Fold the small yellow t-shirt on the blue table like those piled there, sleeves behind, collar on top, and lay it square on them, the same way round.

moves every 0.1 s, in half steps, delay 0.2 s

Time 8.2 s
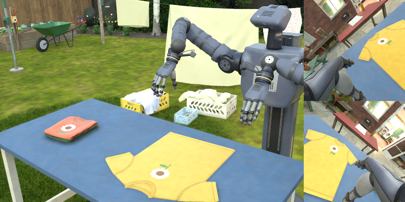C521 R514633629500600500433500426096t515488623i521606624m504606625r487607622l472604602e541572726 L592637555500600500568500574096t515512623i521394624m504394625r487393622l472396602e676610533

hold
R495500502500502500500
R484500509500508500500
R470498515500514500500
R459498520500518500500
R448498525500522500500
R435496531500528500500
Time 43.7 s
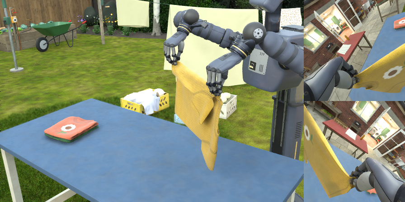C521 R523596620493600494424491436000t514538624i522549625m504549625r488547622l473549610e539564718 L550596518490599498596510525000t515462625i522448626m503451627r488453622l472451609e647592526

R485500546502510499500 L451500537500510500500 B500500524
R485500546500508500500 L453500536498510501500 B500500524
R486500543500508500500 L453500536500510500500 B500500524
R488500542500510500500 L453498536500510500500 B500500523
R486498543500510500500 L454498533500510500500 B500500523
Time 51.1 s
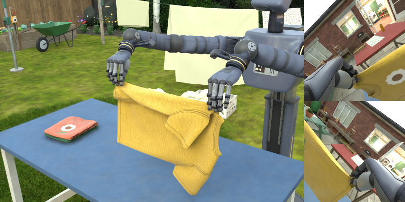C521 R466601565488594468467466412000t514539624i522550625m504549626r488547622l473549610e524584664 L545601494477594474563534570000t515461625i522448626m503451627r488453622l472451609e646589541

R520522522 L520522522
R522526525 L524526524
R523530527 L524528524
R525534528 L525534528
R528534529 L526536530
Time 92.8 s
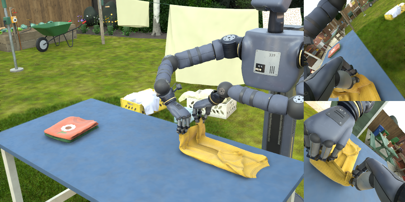C521 R530670597501600500574499433001t516537625i522553626m504553627r487547622l472549609e520616688 L555670623489599507579513440000t515462625i522446627m504449627r487452622l473451609e640630553

R539488465504502505500 L540490463507502506500
R539490463504502505500e503488457 L540490461505502507500
R540492461504500505500e505488456 L540492463505502507500
R540492461504500505500e507488451 L540494463508500508500
R540496463504502505500 L540496463508500508500
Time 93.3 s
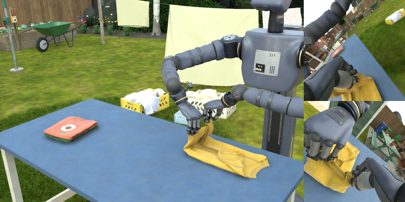C521 R541667587496600503573505432001t516537625i522553626m504553627r487547622l472549609e521614678 L565667613483598513577521440000t515461625i522446627m504449627r487452622l473451609e655630545

R540498463504502505500 L540498463505500507500
R539500465504502505500 L539502463505500507500
R539502463504502505500 L539504463505500507500
R539506463 L539506463505502507500
R539510463502500504500 L539512463505502507500
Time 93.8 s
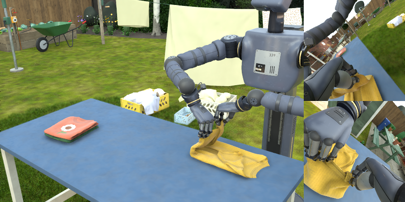C521 R551666577492599508572511432001t516537625i522553626m504553627r487547622l472549609e524612665 L576666603476595519575530441000t515461625i522446627m504449627r487452622l473451609e673630540

R539514463502500505500 L539516463505500507500e560492498
R539514463504502505500 L539516463504500505500i496531484
R539516465503502503500 L539518465506500504500
R538518466503500503500e526500456 L538518466507500506500
R536520467502500505500e528498455 L538520466505500507500
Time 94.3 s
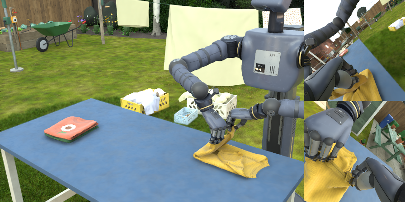C521 R562669567488599511571516431001t516537625i522553626m504553627r487547622l472549609e529613652 L586669593471593523573537442000t516461625i522446627m504449627r487452622l473451609e690628539

R536518467502500505500 L536520467505500507500
R534520468503500503500 L534520468505500507500
R529520472503500503500 L531522471505500507500
R526520475502500504500 L526522475505500507500
R523520479502500504500 L522520480502500505500
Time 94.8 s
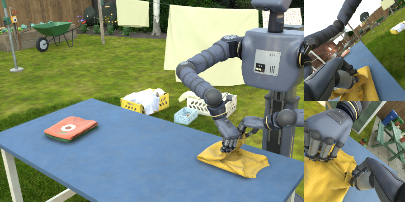C521 R572674558485598514570521432001t516537625i522553626m504553627r487547622l472549609e538614640 L596674584465589528570545445000t516461625i522446627m504449627r487452622l473451609e705630543

R521518482503500503500 L518518481502500504500
R515514485502500504500 L517516484503500503500
R512512488502500504500 L514514487503500503500
R511510491 L511510491
R507506495 L507506495501500502500
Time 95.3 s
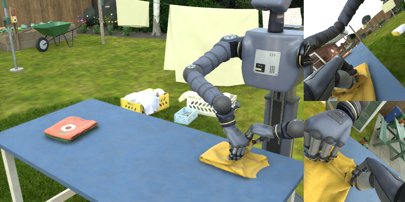C521 R577679552482597517569525432001t516537625i522553626m504553627r487547622l472549609e545616633 L602679578461587531568550447000t516461625i522446627m504449627r487452622l473451609e712633547

R503502497 L503502497
hold
hold
R501500502
hold
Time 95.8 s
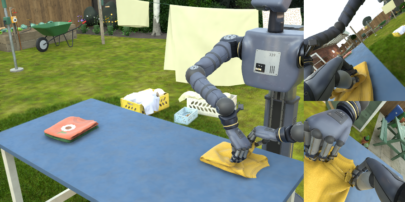C521 R579680550481597518569526432001t516537625i522552626m504553627r487547622l472549609e547616631 L603680577459586532568552447000t516461625i522446627m504449627r487452622l473451609e714634548

hold
R501504497503500501500 L502504499
R504506494 L507508495501500502500
R509510492501500502500 L509510492503500503500
R512512488502500504500 L510510489503500503500
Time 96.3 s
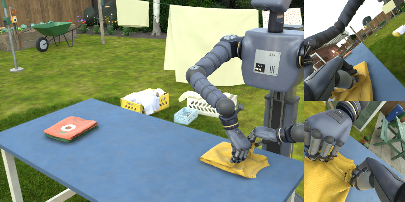C521 R579681550481596518569526433001t516537625i522552626m504553627r487547622l472549609e548616631 L604681576459586532567552447000t516461625i522446627m504449627r487452622l473451609e714634548

R512512488503500503500 L512512488502500504500
R512512488 L512514488502500504500
R512514488502500504500 L513514490504500505500
R510512489502500504500 L511514491
R509510492 L509510492502500504500
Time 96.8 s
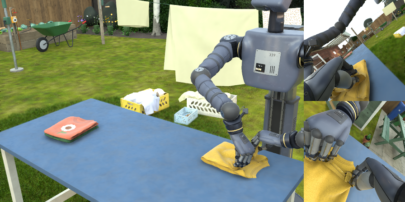C521 R582684547479596520569529433001t516536625i522552626m504553627r487547622l472549609e553618627 L607684573457583534566555449000t516461625i522445627m504449627r487452622l473451609e716636550

R508508492501500502500 L508508492e502500499
hold
L499500498500500500500
L501500502
hold
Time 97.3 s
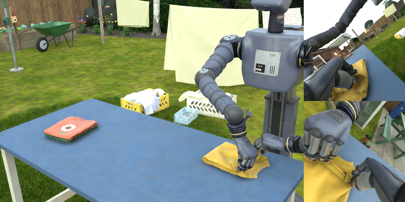C521 R584687545478595521568531433001t516536625i522552626m504553627r487547622l472549609e557619624 L608686571455582535564557449000t516461625i522445627m504449627r487452622l473451609e717637551

hold
hold
R502500499499500498500t505545474i497476488m501485491r500502500l500502500e499494498 L501500497498500496500t505458476i496527487m501514491r500498500l499498500
R503498497498500495500t502523489i499493496m500499496r499512501l498510501 L503498497495500493500t502479490i498507497m500499497r499489501l498489501
R503498497496500495500t499496498i499513499m500516500r500521501l499520501 L503496497492500492500t500507499i499490499m499485498r499479500l497479501
R504498498496500495500t499484499i499519500m501515499r499525501l501521500 L503496497494500492500t499519500i499484499m499484499r500478500l500478500
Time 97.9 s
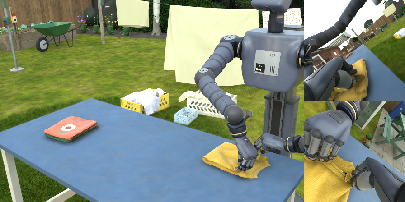C521 R584686545479595521568530433001t516536625i522553626m503553627r487548622l472550609e557618624 L609687571456583535565556449000t516461625i522445627m505448627r487451622l472450609e717636551

R505498498496500495500t499480500i499519499m501517499r501515499l502515499 L505498498494500492500t499524500i500479498m500484498r501485499l501486499
R503498497496500495500m501509499r501507499l501508499 L503496497494500492500t499517501i500488499m500489500l501492499
R503498497494500496500t500495501i500503500m500504500l501504500 L503496497494500492500t500505500i500496499m500495499l501496499
R503498497494500496500 L503496497492500492500i500502500m500499500r500499500
R505498496496500495500 L504498498492500492500t500498500
